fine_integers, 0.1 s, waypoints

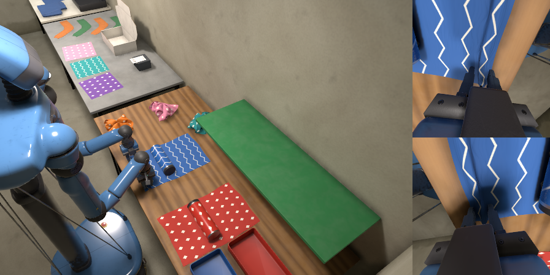R 379 -85 14, 0 0 -100, 100 -1 0, 31. L 377 134 14, 0 0 -100, -100 0 0, 31. Base. Camera 139 -1033 1348, 38 58 -72, 85 -53 2
37857,-8504,1352,22306,22121,-69,3071,37716,13443,1353,-22160,22260,64,3135,0,0,0

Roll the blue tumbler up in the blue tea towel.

38860,-8504,1125,22249,22075,78,2174,38638,13433,1186,-22154,22175,23,2236,-23,1,-1
